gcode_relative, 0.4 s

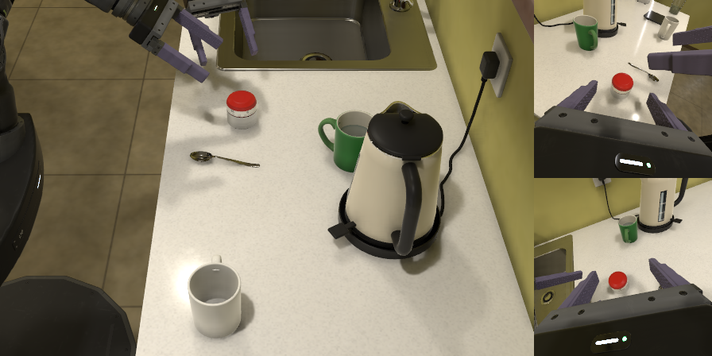R 522 175 175, 80 -16 -58, -20 -98 0, 100. L 554 274 115, 28 -77 -57, -94 -34 0, 98. Camera 620 -889 925, 1 70 -71, 100 -1 0

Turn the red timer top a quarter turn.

T2 G91 G1 X0.0 Y0.0 Z0.0 A0.0 B0.0 C0.0 S100.9
